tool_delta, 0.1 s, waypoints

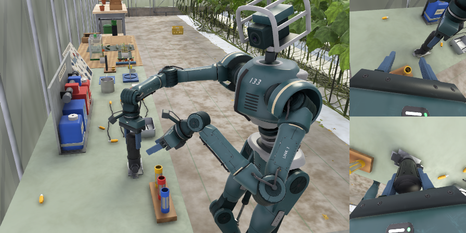R -176 664 1171, 0 100 0, -76 0 66, 52. L -74 582 1003, -73 62 30, 38 0 93, 64. Base. Camera 792, 0 42 91, 100 0 0

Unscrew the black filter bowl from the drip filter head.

R500499500500498503510 L500500500500500500500 B500500500
